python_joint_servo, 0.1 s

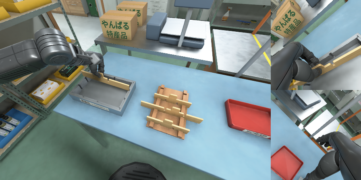R joints 131 83 -72 106 -87 102 -157, 399 -436 303, 0 0 -100, 100 0 0, 96, tips 15 -12 123, 21 106 124, 4 106 125, -13 107 122, -28 104 102. L joints 101 63 -80 122 65 -73 50, 505 230 109, 6 3 -100, -98 19 -5, 2, tips 15 -38 124, 20 -54 126, 4 -55 126, -12 -48 122, -27 -50 109. Torso joints 175. Base. Camera 161 11 450, 62 11 -78, 14 -99 -3
right.servo_j([2.279, 1.449, -1.252, 1.844, -1.527, 1.776, -2.745])
right.gripper.move(0.096)
right.move_thumb(0.015, -0.012, 0.123)
right.move_index(0.021, 0.106, 0.124)
right.move_middle(0.004, 0.106, 0.125)
right.move_ring(-0.013, 0.107, 0.122)
right.move_little(-0.028, 0.104, 0.102)
left.servo_j([1.758, 1.106, -1.397, 2.134, 1.129, -1.280, 0.868])
left.gripper.move(0.002)
left.move_thumb(0.015, -0.038, 0.124)
left.move_index(0.020, -0.054, 0.126)
left.move_middle(0.004, -0.055, 0.126)
left.move_ring(-0.012, -0.048, 0.122)
left.move_little(-0.027, -0.050, 0.109)
torso.move(0.175)
base.move(0.000, 0.000, 0.000)

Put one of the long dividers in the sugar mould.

left.servo_j([1.747, 1.103, -1.402, 2.137, 1.114, -1.274, 0.877])
left.gripper.move(0.000)
left.move_thumb(0.016, -0.049, 0.121)
left.move_index(0.020, -0.046, 0.123)
left.move_middle(0.004, -0.052, 0.124)
